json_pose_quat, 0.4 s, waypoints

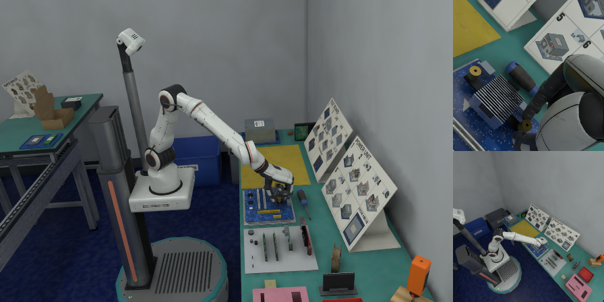R 610 -266 52, 0 -1 -100, 96 28 -1, 8, tips 23 46 176, 22 86 177, 9 64 99, -14 59 88, -31 58 79. Base. Camera 513 -1717 1048, -7 89 -46, 100 3 -9
{"arm": {"position": [0.610, -0.266, 0.052], "rotation": [0.002, 0.598, 0.801, -0.005], "gripper": 0.008, "thumb": [0.023, 0.046, 0.176], "index": [0.022, 0.086, 0.177], "middle": [0.009, 0.064, 0.099], "ring": [-0.014, 0.059, 0.088], "little": [-0.031, 0.058, 0.079]}, "base": [0.000, 0.000, 0.000]}

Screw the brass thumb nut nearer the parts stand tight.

{"arm": {"gripper": 0.000, "thumb": [0.006, 0.054, 0.176], "index": [0.038, 0.079, 0.177], "middle": [0.009, 0.063, 0.099], "little": [-0.030, 0.058, 0.079]}}
